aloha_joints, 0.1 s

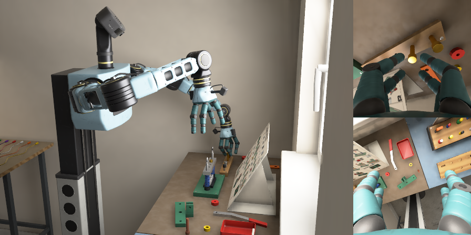R joints 105 44 -86 97 -87 100 -18, 513 -198 1192, 16 -6 -98, -34 -94 0, 112, tips 19 -66 131, 19 66 131, -19 66 131, -19 -66 131. L joints 73 65 -107 67 -76 47 57, 505 468 853, 18 -11 -98, 50 87 0, 26, tips 18 21 131, 19 -21 131, -19 -21 131, -19 21 131. Torso joints 790. Base. Camera 754 -1502 1581, -25 93 -26, 97 26 -2
[1.279, 1.127, -1.866, 1.174, -1.328, 0.827, 0.998, 0.23, 0.018, 0.021, 0.131, 0.019, -0.021, 0.131, -0.019, -0.021, 0.131, -0.019, 0.021, 0.131, 1.835, 0.775, -1.503, 1.686, -1.523, 1.746, -0.313, 1.00, 0.019, -0.066, 0.131, 0.019, 0.066, 0.131, -0.019, 0.066, 0.131, -0.019, -0.066, 0.131, 0.790, 0.000, 0.000, 0.000]

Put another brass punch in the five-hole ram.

[1.280, 1.127, -1.866, 1.174, -1.329, 0.826, 0.998, 0.16, 0.018, 0.016, 0.131, 0.019, -0.017, 0.131, -0.019, -0.017, 0.131, -0.019, 0.016, 0.131, 1.835, 0.775, -1.503, 1.685, -1.523, 1.746, -0.313, 1.00, 0.019, -0.066, 0.131, 0.019, 0.066, 0.131, -0.019, 0.066, 0.131, -0.019, -0.066, 0.131, 0.790, 0.000, 0.000, 0.000]
